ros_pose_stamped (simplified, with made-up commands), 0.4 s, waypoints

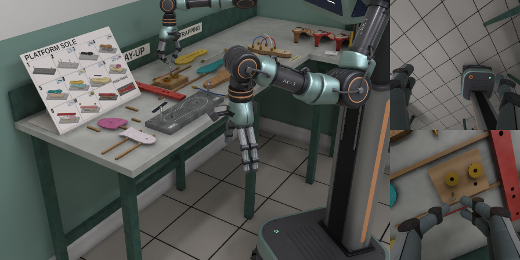R 456 -611 892, 6 10 -99, 96 28 9, 16, tips 0 -17 146, 12 16 147, -12 16 146. L 528 333 972, 0 0 -100, 0 -100 0, 126, tips 0 75 145, 12 -74 147, -12 -74 147. Base. Camera 942 1284 1584, -26 -84 -47, -95 31 -2
right_pose: {position: {x: 0.4557, y: -0.6106, z: 0.8924}, orientation: {x: -0.597, y: -0.800, z: -0.058, w: 0.003}}
right_gripper: {position: 0.0164}
right_thumb: {thumb_x: 0.0000, thumb_y: -0.0173, thumb_z: 0.1456}
right_index: {index_x: 0.0115, index_y: 0.0162, index_z: 0.1466}
right_middle: {middle_x: -0.0115, middle_y: 0.0163, middle_z: 0.1463}
left_pose: {position: {x: 0.5278, y: 0.3329, z: 0.9718}, orientation: {x: -1.000, y: 0.000, z: 0.001, w: 0.000}}
left_gripper: {position: 0.1261}
left_thumb: {thumb_x: 0.0000, thumb_y: 0.0751, thumb_z: 0.1454}
left_index: {index_x: 0.0115, index_y: -0.0741, index_z: 0.1465}
left_middle: {middle_x: -0.0115, middle_y: -0.0741, middle_z: 0.1465}
base: {forward: 0.0000, left: 0.0000, turn_left: 0.000}

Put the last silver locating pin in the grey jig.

right_pose: {position: {x: 0.4552, y: -0.6094, z: 0.8540}, orientation: {x: -0.605, y: -0.794, z: -0.058, w: 0.001}}
right_gripper: {position: 0.0163}
right_thumb: {thumb_x: 0.0000, thumb_y: -0.0171, thumb_z: 0.1456}
right_index: {index_x: 0.0115, index_y: 0.0161, index_z: 0.1467}
right_middle: {middle_x: -0.0115, middle_y: 0.0158, middle_z: 0.1465}
left_pose: {position: {x: 0.5279, y: 0.3327, z: 0.9719}, orientation: {x: -1.000, y: 0.000, z: 0.000, w: 0.000}}
